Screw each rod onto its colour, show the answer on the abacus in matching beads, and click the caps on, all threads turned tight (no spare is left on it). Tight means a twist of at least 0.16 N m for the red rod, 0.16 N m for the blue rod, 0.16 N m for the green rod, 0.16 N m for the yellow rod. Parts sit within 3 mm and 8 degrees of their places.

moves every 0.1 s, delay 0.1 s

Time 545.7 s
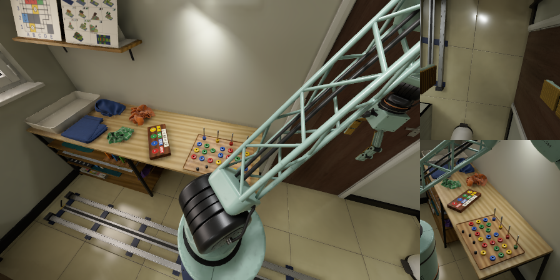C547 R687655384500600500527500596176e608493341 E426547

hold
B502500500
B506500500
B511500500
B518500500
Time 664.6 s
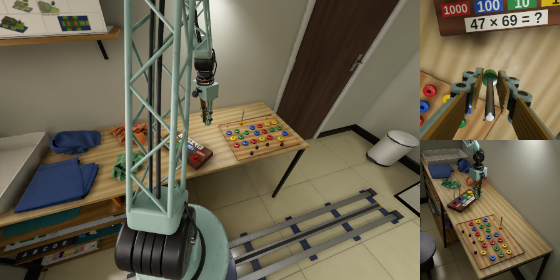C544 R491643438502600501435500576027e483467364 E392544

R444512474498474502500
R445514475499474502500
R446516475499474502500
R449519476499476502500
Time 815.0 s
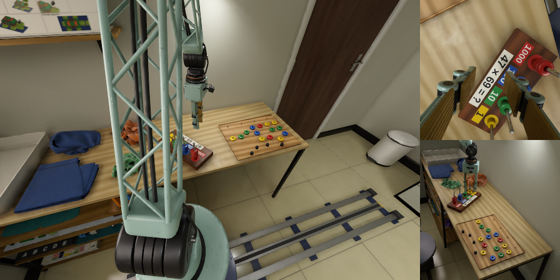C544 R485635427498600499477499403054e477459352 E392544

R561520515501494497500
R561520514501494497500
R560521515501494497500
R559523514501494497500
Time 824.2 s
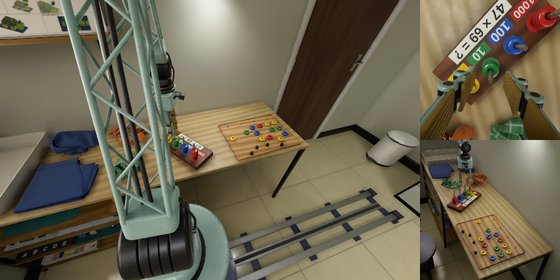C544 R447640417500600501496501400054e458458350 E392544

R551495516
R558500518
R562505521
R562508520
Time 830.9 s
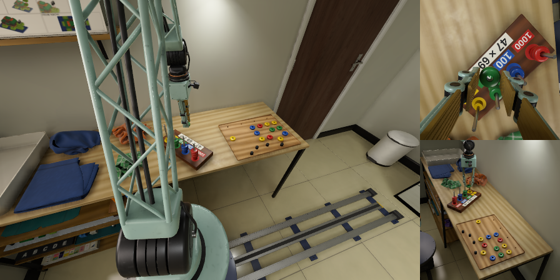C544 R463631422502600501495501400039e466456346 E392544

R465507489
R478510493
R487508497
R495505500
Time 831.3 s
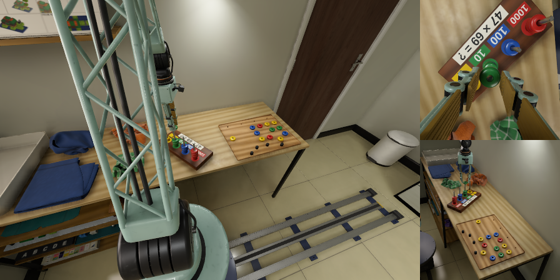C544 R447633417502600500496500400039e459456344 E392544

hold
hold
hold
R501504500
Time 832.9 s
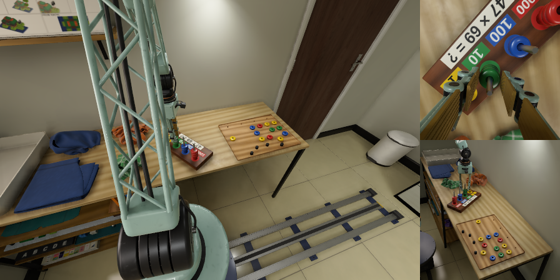C544 R447654417500600500495500400047e456465362 E392544

R500499500
hold
hold
hold
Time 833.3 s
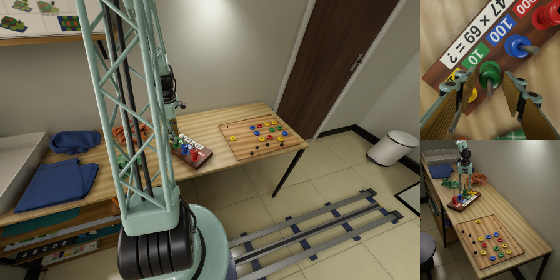C544 R447654417500600500496500400050e456465362 E392544

R500494500
R500486500500499500504
R500474500500498500500
R502468500499496500500
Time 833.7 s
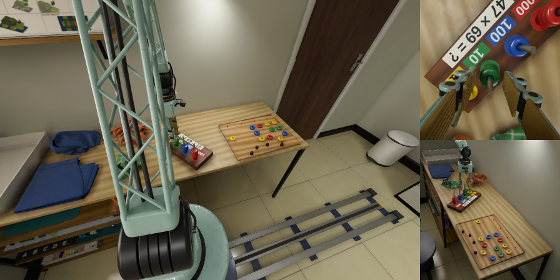C544 R447650417500600501496501400053e457464359 E392544

R509469502499494500500
R519476505499492500500
R535485510500491500500
R549492514500490500500
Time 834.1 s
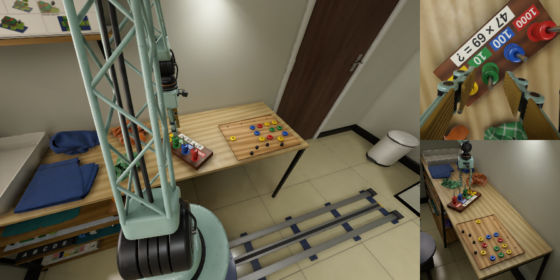C544 R452638419500600500506500400054e460458350 E392544

R558498516500489500500
R561501517500489499500
R562502516500489498500
R562504517500489498500
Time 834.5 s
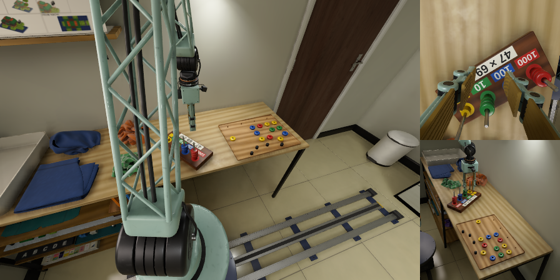C544 R476637425498600500522501402054e473459352 E392544

R562506517500489497500
R563507518501489497500
R562508517501489497500
R562508517501489497500
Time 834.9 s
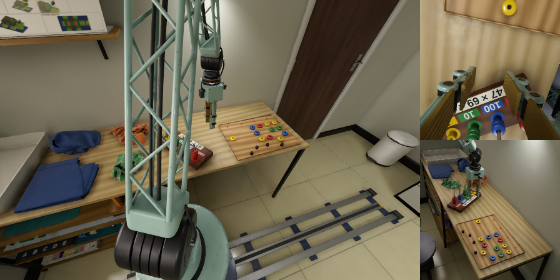C544 R502639432498600500537501407054e487463358 E392544

R562510517501489497500
R562510517501489498500
R562511517500489498500
R561511518501489497500
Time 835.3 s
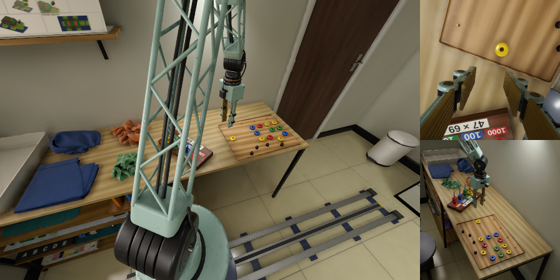C544 R528643439498600500552501415054e501470364 E392544

R561512517501489497500
R561512517501489498500
R561513517501489498500
R561514518501490497500
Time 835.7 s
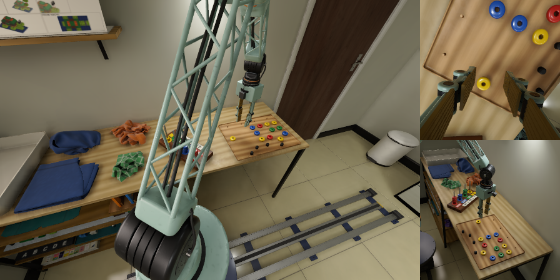C544 R553647446498600499565501424054e516479371 E392544

R561515517501490497500
R561516518501489498500
R561517517501489498500
R560518517502489498500
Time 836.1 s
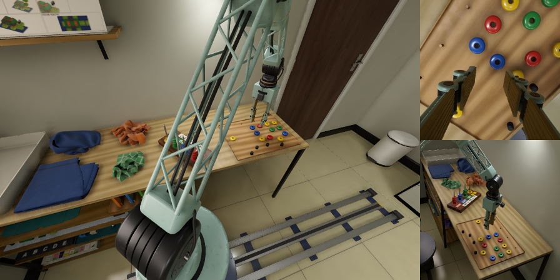C544 R579653453498600499576501435054e531491377 E392544

R557519516502489498500
R553520515502489497500
R544520513501491497500
R534519510501493497500
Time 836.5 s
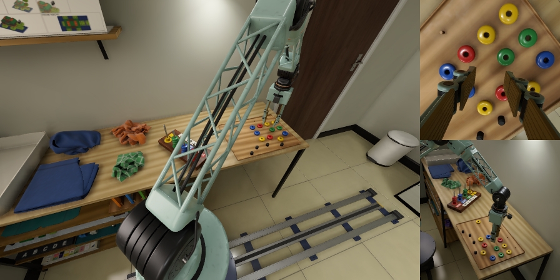C544 R602660460498600499586501448054e546505382 E392544

R522515507501495498500
R512510505502497498500
R505505503
hold
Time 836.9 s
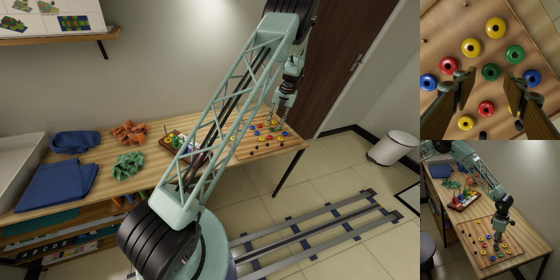C544 R610666462499600500589501454054e553514385 E392544

hold
hold
R499506499
R499512499
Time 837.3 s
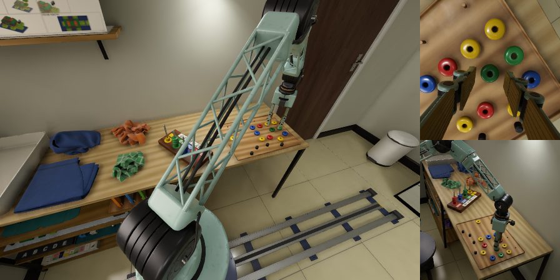C544 R610666462500600500589500454054e552514385 E392544

R499518500
R500519500
R500515500
R500509500
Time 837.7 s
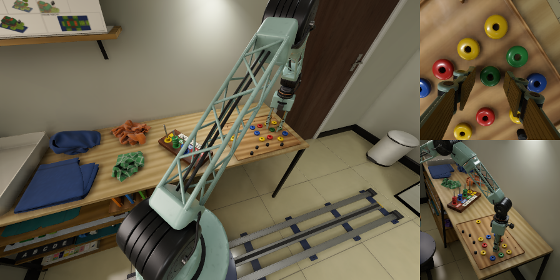C544 R610673462500600500589500454054e554517386 E392544

R500504500
R500502500
hold
R500500500500500500460
R500500500500500500460
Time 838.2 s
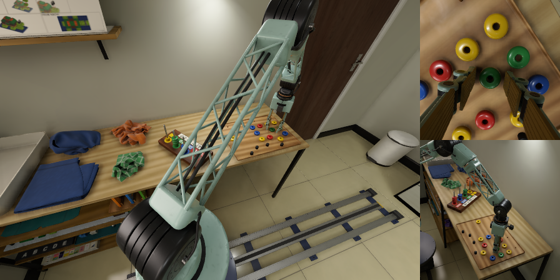C544 R610675462500600500589500454054e554518387 E392544

R500500500500500500460
R500500500500500500460
R500500500500500500490
R500500500500500500490
R500500500500500500490
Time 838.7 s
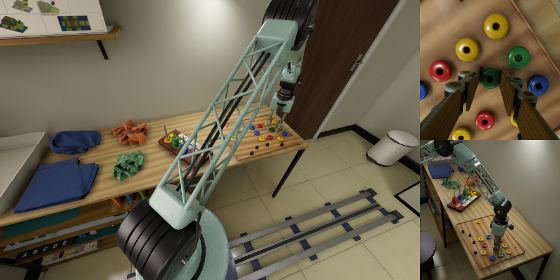C544 R610675462500600500589500454039e554518387 E392544

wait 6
R500494500
R499487500
R495479499
R488475497500499500500
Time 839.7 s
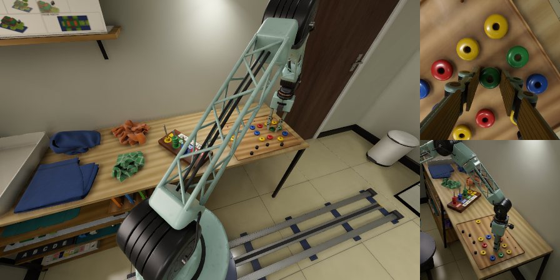C544 R610672462500600500589500454039e554517386 E392544

R474472493499498500500
R460473489499496500500
R450475486499494500500
R446477485498493501500
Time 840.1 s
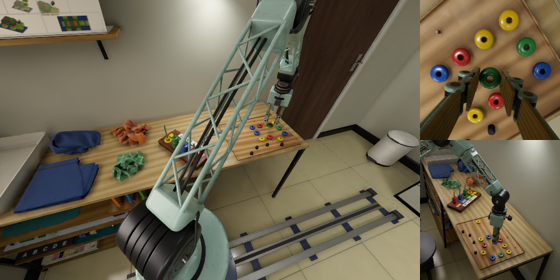C544 R600662459501600501590500457039e545505382 E392544

R444480485498493502500
R444481485498492502500
R443482484498492502500
R443483484498492502500
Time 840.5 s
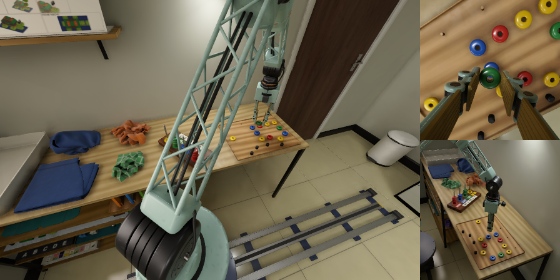C544 R577653453502600501594499466039e531490376 E392544

R443484484498492502500
R443484484499492502500
R442485484499492502500
R442486484498492502500
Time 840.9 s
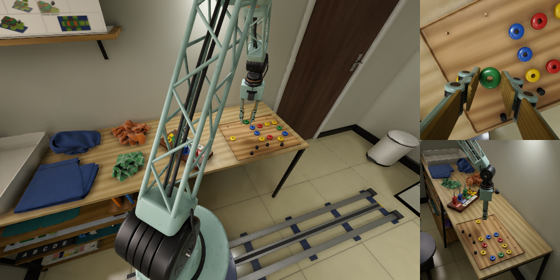C544 R553646446502600501597498477039e516478370 E392544

R442486484498491502500
R442487484498491502500
R442487485499492502500
R442489485499492503500
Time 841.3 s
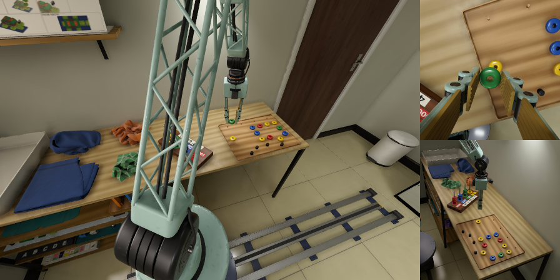C544 R529640440502600501599498490039e501469363 E392544

R441489484499492503500
R441489484499492502500
R441490484498492502500
R441491484498492502500
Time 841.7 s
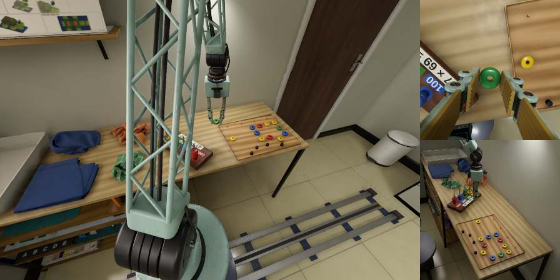C544 R505635433502600501600498501039e487462356 E392544

R442492485499492502500
R441492485499492502500
R440494484499492503500
R441496485499492503500
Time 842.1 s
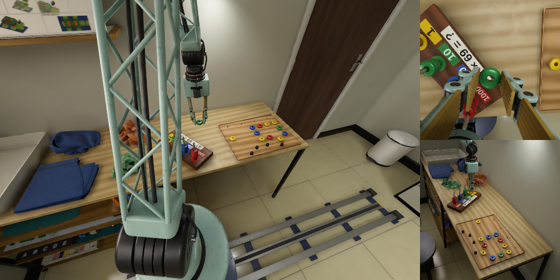C544 R480631426502600501599497512039e474457349 E392544

R444499485499492503500
R448502486499492503500
R457505488499493502500
R466507491499494502500
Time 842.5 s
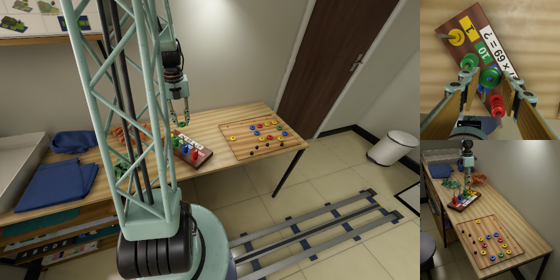C544 R457631420502600501597498524039e463455344 E392544

R478508495499496503500
R488507498499498503500
R495504500499499502500
hold
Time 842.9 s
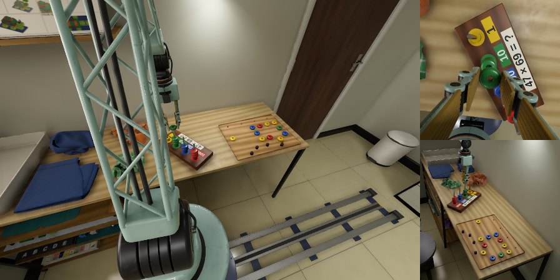C544 R447634417501600500596499530039e458456345 E392544

hold
R500500500501500500500
hold
R500500500
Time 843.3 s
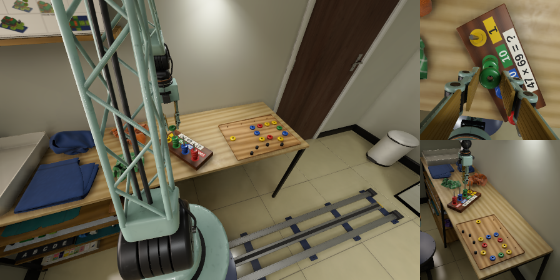C544 R446634417500600500595500530039e459456346 E392544

R500501500
R500504500
R500507500
R500511500
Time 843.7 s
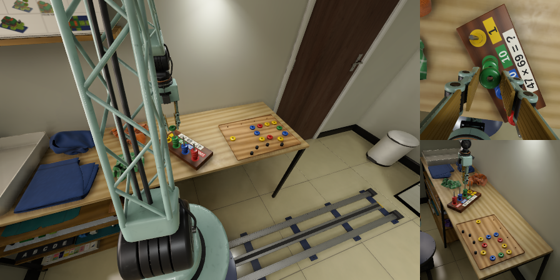C544 R446634417500600500595500530039e458456346 E392544

R500515500
R500521500
R500524500
R500523500
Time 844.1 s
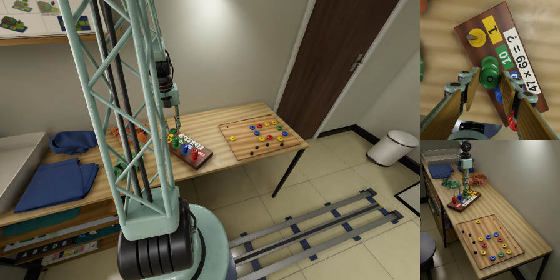C544 R446641417500600500595500530039e458459351 E392544

R500519500
R500513500
R500508500500500500511
R500504500
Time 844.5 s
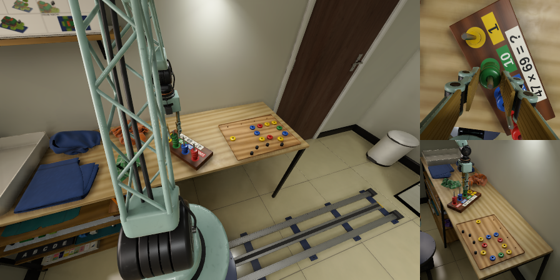C544 R446649417500600500595500530039e456463358 E392544

R500501500
hold
hold
hold
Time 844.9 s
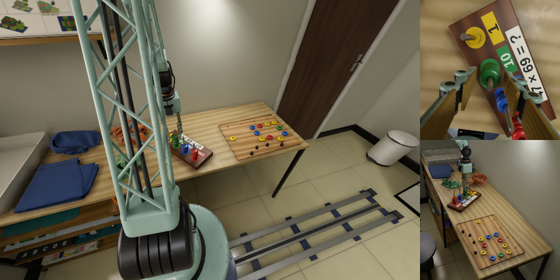C544 R446650417500600500595500530050e456463359 E392544

R500494500
R500486500500501500504
R500472500500504500500
R501463500500507500500
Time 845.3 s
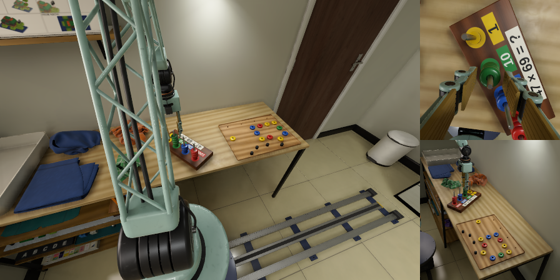C544 R446647417500600500595500530050e457462356 E392544

R503463500500511500500
R508470502500514500500
R523485506499515500500
R539497510499516500500
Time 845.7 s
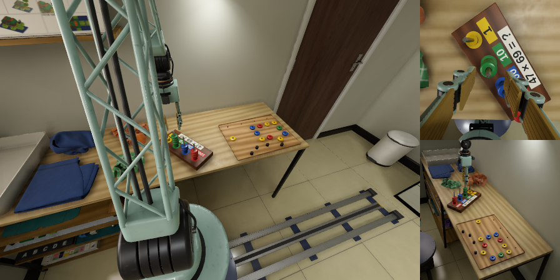C544 R448633417500600501599500515054e460456345 E392544

R552508514500516500500
R558513514500516500500
R562516514500516499500
R561518514500516498500
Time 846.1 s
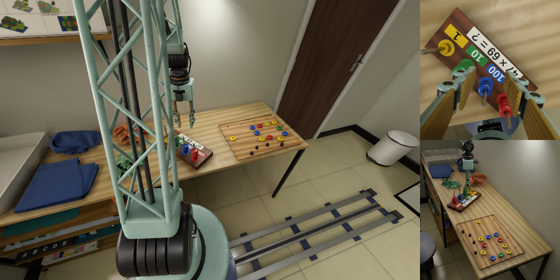C544 R467634422498600500600502492054e470457349 E392544

R560518514500516498500
R561520514500516497500
R560522514501516497500
R559523514501516497500
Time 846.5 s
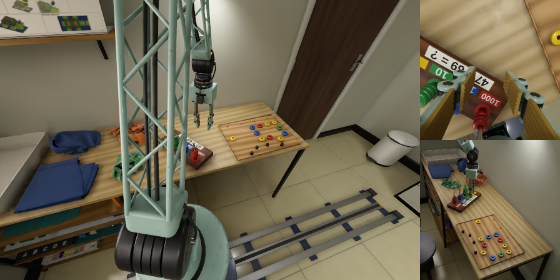C544 R492642428498600499595502469054e483463358 E392544

R559525513501516497500
R559526514501516497500
R555528513501516498500
R551529512500516498500
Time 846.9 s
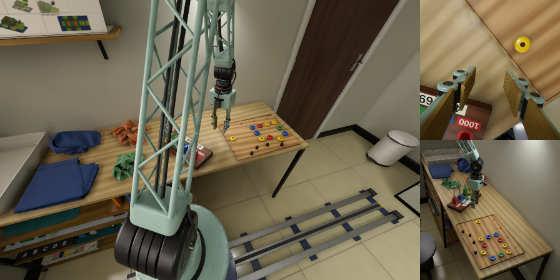C544 R517652434498600500585501448054e499471368 E392544

R541528510500515497500
R531524507501513497500
R518518504501510497500
R511513502501506498500
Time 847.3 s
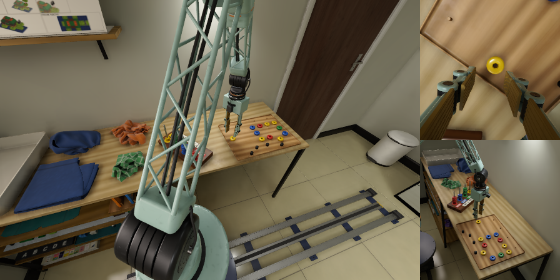C544 R534663438498600499572501431054e511481376 E392544

R504507502501503498500
hold
R499500500
hold
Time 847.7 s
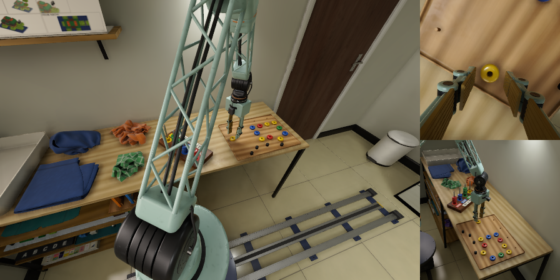C544 R537666438500600500568500426054e513483378 E392544

R500501500
R500505500500504500500
R499511500500508500500
R499517500500507500500
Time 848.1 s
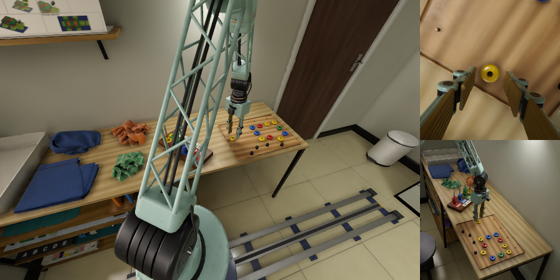C544 R537667438500600500566500425054e513484379 E392544

R500519500
R500515499
R500510499
hold
